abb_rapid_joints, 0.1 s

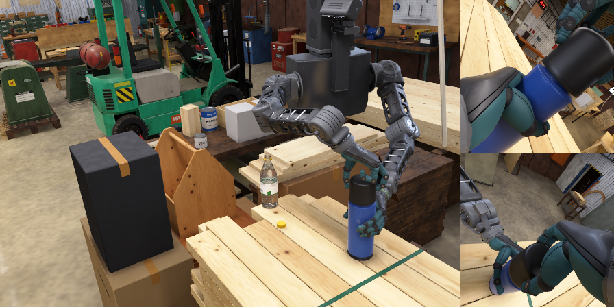R joints 88 29 -67 45 102 -81 -52, 704 -221 1513, -1 0 -100, 38 92 0, 66, tips 17 5 124, 24 86 125, 6 86 125, -10 40 64. L joints 56 -10 -60 43 -142 7 -93, 702 -242 1396, 13 -97 -23, -99 -14 0, 52, tips 16 -17 123, 21 -90 126, 4 -78 125, -12 -84 121. Torso joints 759. Base. Camera 1625 -766 2090, -90 17 -40, 22 97 -8
T_ROB_R: MoveAbsJ [87.7,28.6,-67.0,45.1,102.3,-81.2,-51.9], vmax, fine, tool0;
T_ROB_R: g_MoveTo 65.9;
T_ROB_R: Set_thumb [16.8,5.4,124.5];
T_ROB_R: Set_index [24.0,86.2,125.2];
T_ROB_R: Set_middle [5.9,86.5,125.0];
T_ROB_R: Set_ring [-9.8,40.4,64.1];
T_ROB_L: MoveAbsJ [56.4,-9.7,-60.2,43.1,-142.5,7.0,-92.5], vmax, fine, tool0;
T_ROB_L: g_MoveTo 52.1;
T_ROB_L: Set_thumb [16.1,-17.2,123.3];
T_ROB_L: Set_index [21.2,-90.4,126.0];
T_ROB_L: Set_middle [4.1,-78.2,125.2];
T_ROB_L: Set_ring [-12.1,-84.2,121.3];
Set_torso [758.8];
Set_base [0.0,0.0,0.0];

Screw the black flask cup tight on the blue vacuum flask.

T_ROB_R: MoveAbsJ [87.6,29.1,-67.1,46.1,102.0,-80.6,-50.6], vmax, fine, tool0;
T_ROB_R: g_MoveTo 50.2;
T_ROB_R: Set_thumb [17.8,42.4,118.5];
T_ROB_R: Set_index [22.0,66.2,123.2];
T_ROB_R: Set_middle [5.9,68.5,122.0];
T_ROB_R: Set_ring [-9.8,40.4,61.1];
T_ROB_L: MoveAbsJ [56.3,-9.6,-60.3,43.1,-142.5,7.0,-92.6], vmax, fine, tool0;
T_ROB_L: g_MoveTo 37.1;
T_ROB_L: Set_thumb [16.2,-43.2,118.3];
T_ROB_L: Set_index [21.0,-80.8,127.1];
T_ROB_L: Set_middle [4.3,-69.4,123.0];
T_ROB_L: Set_ring [-12.1,-80.3,120.8];
Set_base [-0.2,-0.1,0.0];
